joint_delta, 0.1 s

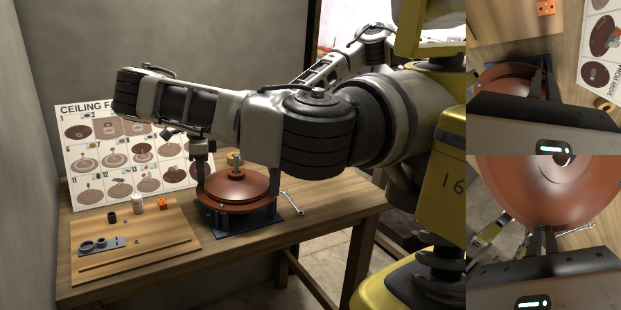R joints 101 1 -117 95 -80 62 25, 365 47 90, 0 0 -100, 90 -44 0, 9. L joints 93 32 -112 79 -83 71 110, 519 183 90, 0 0 -100, 90 -44 0, 9. Torso joints 429. Base. Camera -254 493 542, 80 -42 -42, -47 -88 -1

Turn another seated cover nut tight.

R519486479500522476793498 L490498514493493507206498 B500500500
